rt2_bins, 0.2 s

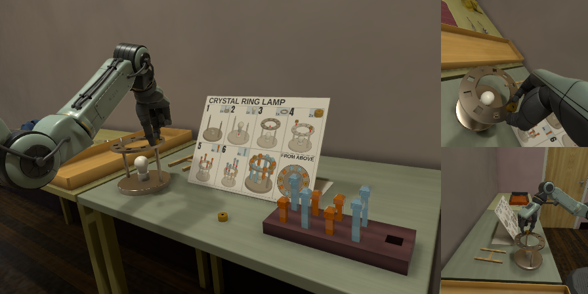R 688 333 161, 0 -1 -100, 69 72 0, 16, tips 19 31 148, 20 81 150, 8 52 88, -13 48 78. Base. Camera 297 -530 397, 56 77 -29, 79 -61 -9

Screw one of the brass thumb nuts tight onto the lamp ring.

0 128 128 128 127 127 155 220 128 128 128 128 128 128 128 128 128 128 128 128 128 128 128
